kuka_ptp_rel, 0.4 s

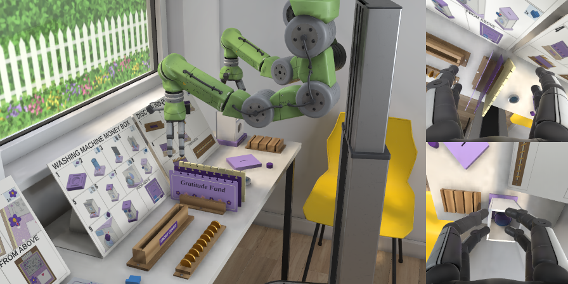R joints 41 -35 90 56 56 -143 24, 354 -433 200, 0 0 -100, 99 -14 0, 27, tips 18 -21 147, 18 22 146, -18 21 147, -18 -21 147. L joints -19 -11 69 55 118 150 -123, 484 61 201, 0 0 -100, 18 -98 0, 126, tips 18 74 147, 18 -74 147, -18 -74 147, -18 74 147. Torso joints 780. Base. Camera 157 1512 812, 13 -92 -38, -99 -14 -1

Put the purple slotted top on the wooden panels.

R: PTP_REL {A1 -0.07, A2 0.35, A3 -0.11, A4 -0.25, A5 0.06, A6 -0.13, A7 -0.35}
R: GRIP(27.5)
L: PTP_REL {A1 -0.04, A2 0.09, A3 -0.06, A4 -0.05, A5 -0.01, A6 -0.01, A7 0.05}
SET_base({forward 0.1, left 0.3, turn_left -0.88})
